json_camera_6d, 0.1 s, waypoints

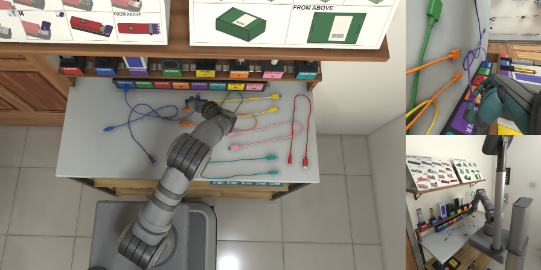R -20 -134 1183, 8 -47 88, -99 -12 3, 6, tips 15 26 90, 15 51 92, 6 38 52. Base. Camera 1145, 0 -29 -96
{"arm": {"position": [-0.020, -0.134, 1.183], "rotation": [-0.087, 0.872, 0.481, -0.993, -0.117, 0.032], "gripper": 0.006, "thumb": [0.015, 0.026, 0.090], "index": [0.015, 0.051, 0.092], "middle": [0.006, 0.038, 0.052]}, "base": [0.000, 0.000, 0.000]}

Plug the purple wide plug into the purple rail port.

{"arm": {"position": [-0.017, -0.142, 1.204], "rotation": [-0.020, 0.881, 0.472, -0.999, -0.031, 0.016], "gripper": 0.000, "thumb": [0.015, 0.034, 0.086], "index": [0.017, 0.042, 0.087], "middle": [0.006, 0.038, 0.053]}, "base": [0.000, 0.000, 0.000]}
